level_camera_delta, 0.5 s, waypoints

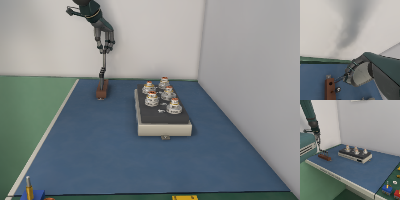R -177 200 1124, 0 100 0, 63 0 78, 9, tips 15 35 125, 24 60 125, 7 59 125. Camera 356, 2 34 94, 100 -5 0

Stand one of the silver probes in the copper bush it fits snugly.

R568453453500514501491t500506498i499498499m500497498
